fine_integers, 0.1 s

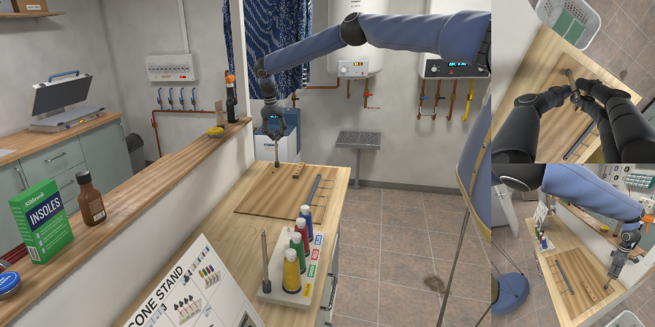R 838 -783 1041, -7 -11 -99, -86 -49 12, 0, tips 0 -13 176, 15 13 178, -15 5 176. Base. Camera 376 784 1600, 35 -85 -39, -94 -35 -7
83758,-78285,104144,26081,-15091,-164,17,0,-1337,17584,1517,1311,17806,-1517,549,17633,0,0,0

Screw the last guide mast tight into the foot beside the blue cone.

83766,-78280,104178,26079,-15090,-161,0,0,363,16784,1517,-348,17195,-1517,-348,17181,2,-3,1
